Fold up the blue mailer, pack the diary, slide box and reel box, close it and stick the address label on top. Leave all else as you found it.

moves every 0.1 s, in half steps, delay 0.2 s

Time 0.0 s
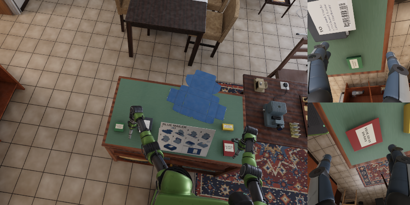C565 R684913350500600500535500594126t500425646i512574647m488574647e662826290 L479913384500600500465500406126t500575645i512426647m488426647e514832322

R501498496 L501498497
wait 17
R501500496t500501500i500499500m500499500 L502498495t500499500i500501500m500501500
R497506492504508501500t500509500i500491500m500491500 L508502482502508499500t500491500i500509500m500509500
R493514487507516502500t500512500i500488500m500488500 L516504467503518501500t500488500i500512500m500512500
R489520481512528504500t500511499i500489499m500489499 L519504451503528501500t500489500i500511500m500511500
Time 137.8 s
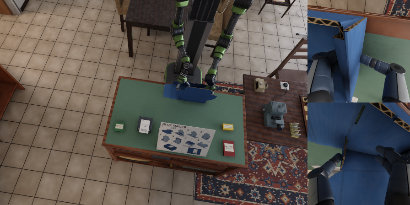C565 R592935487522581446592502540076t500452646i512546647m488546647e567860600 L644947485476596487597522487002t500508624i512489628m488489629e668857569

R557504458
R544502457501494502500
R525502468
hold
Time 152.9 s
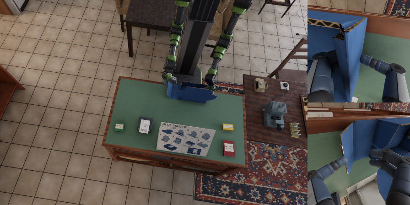C565 R561930500542586470590457502047t500466631i512530631m488530631e567860600 L644947485476596487597522487002t500509624i512490628m488489629e668857569

Rt500503500
R509506497t500506500
R508506497t500504503i500504503m500504503
R493508498499500498500t500495514i500512514m500513514
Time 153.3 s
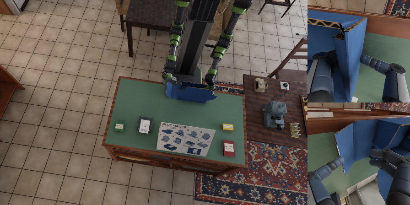C565 R561931500541586470590457501052t500461631i512530631m488530631e567860600 L644947485476596487597522487002t500509624i512489628m488489629e668857569

R472512499500502500500t500493517i500514515m500515515
R462528501500502506500t500498513i500510510
R458544502502504512500t500502507
R473552503502504512500t500500499i500501501
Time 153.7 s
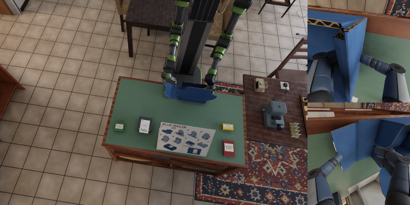C565 R558932500541586470591458501074t500453646i512544645m488544645e567860600 L644947485476596487597522487002t500509624i512489628m488489629e668857569

R496552501500504506500
R518532498496506495500
R531510497495506485500t500499498
R540500500493508475500t500498499
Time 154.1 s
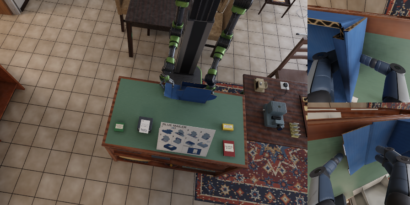C565 R555940499535588469593462499074t500454646i512546646m488546647e566860598 L644947485476596487597522487002t500509624i512489628m488489629e669857569

R546496498494508470500
R549492495493508469500
R553492494496506470500
R548488491498508475500
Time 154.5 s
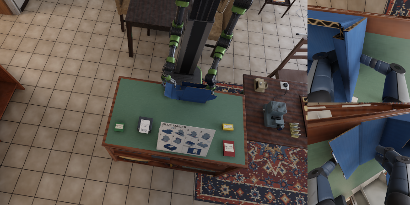C565 R560939499544582464588452496076t500453645i512546646m488546647e567860599 L644947485476596487597522487002t500509624i512489628m488489629e668857569

R538486493500512483500
R528480490503518490500
R523478492504520494500
R519476489505522496500t500502501
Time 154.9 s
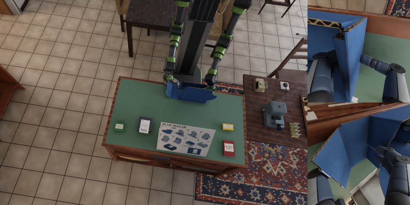C565 R568937498552576460580441492077t500451645i512546646m488546647e567860600 L644947485476596487597522487002t500509624i512489628m488489629e669857569

R519474489505524496500t500503501
R519472489504528499500t500504501
R521466486504532501500t500506500
R522464486504534501500t500508500
